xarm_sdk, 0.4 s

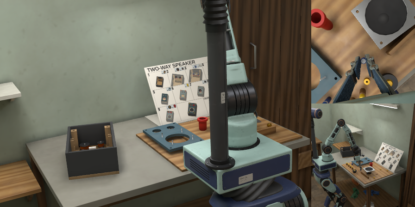R 396 -190 51, 22 -13 -97, -50 -87 0, 16. Base. Camera -1165 812 796, 87 -39 -31, -43 -90 -7
arm.set_servo_cartesian([395.9, -190.0, 50.6, -180.0, -14.9, -29.7])
arm.set_gripper_position(101)
base.move(0.0, 0.0, 0.0)

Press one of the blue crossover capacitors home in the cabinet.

arm.set_servo_cartesian([407.1, -161.4, 96.3, -179.8, -14.9, -26.9])
arm.set_gripper_position(43)
base.move(0.0, -0.1, 0.0)
